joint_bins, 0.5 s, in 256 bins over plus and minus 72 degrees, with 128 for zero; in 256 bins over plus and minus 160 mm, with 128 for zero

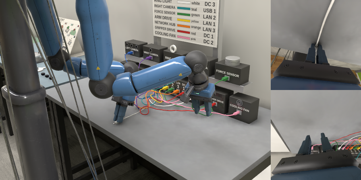R joints 43 -6 115 17 -98 -55, 381 -405 136, 33 10 -94, -29 96 0, 34. L joints -43 2 84 20 -102 -127, 250 -45 17, -42 -5 -91, 14 -99 -1, 11. Torso joints 797. Base. Camera -463 -1058 654, 58 72 -38, 76 -64 -5

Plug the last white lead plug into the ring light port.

128 128 128 128 128 128 92 128 124 144 135 128 161 0 128 128 128 128
